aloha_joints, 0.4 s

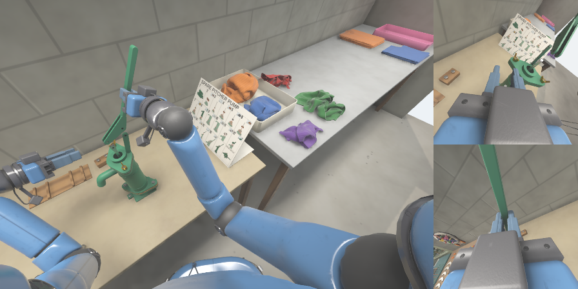R joints -40 34 119 1 -70 30, 561 196 486, 74 66 -13, 52 -69 -51, 13. L joints 53 23 108 77 -106 -36, 504 428 308, 71 -62 -34, -56 -79 26, 27. Torso joints 585. Base. Camera 107 -8 786, 63 -7 -78, -11 -99 0
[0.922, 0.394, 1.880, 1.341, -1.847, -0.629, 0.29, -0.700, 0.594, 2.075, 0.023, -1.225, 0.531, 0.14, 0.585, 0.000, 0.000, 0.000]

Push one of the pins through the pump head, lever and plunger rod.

[1.007, 0.349, 1.937, 1.128, -1.832, -0.857, 0.29, -0.779, 0.612, 2.062, -0.173, -1.262, 0.554, 0.00, 0.585, 0.000, 0.000, 0.000]
